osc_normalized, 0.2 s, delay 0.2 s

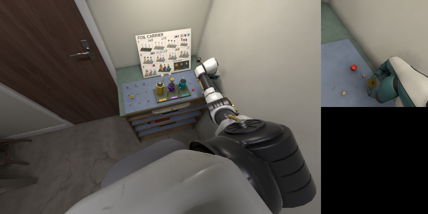R 466 -636 42, 0 0 -100, 22 -98 0, 11, tips 15 28 124, 16 64 126, 7 44 64, -10 41 57, -21 41 52. Base. Camera 59 -35 672, 47 -22 -86, -42 -91 0

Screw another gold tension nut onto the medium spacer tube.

[0.022, 0.161, 0.117, -0.007, -0.001, 0.224, 1.00, 0.000, 0.000, 0.000, 0.000, 0.000, 0.000, 0.000, 0.006, -0.004, 0.002, 0.011, -0.003, -0.002, 0.006, -0.006, 0.000, 0.000, 0.000]
